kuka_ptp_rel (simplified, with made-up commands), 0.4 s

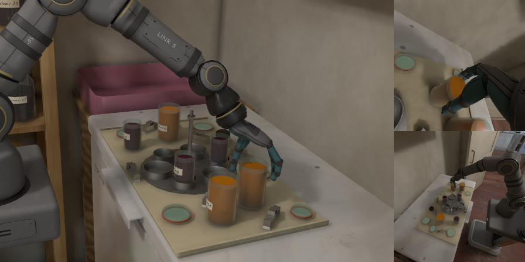R joints -11 31 -25 99 -17 21 46, 568 -123 87, 0 0 -100, 78 -63 0, 73, tips 12 -4 105, 18 82 106, 3 82 106. Torso joints 554. Base. Camera 71 -927 562, 38 84 -39, 92 -39 5

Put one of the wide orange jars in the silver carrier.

PTP_REL {A1 -0.18, A2 -0.03, A3 -0.09, A4 0.08, A5 -0.06, A6 0.00, A7 0.15}
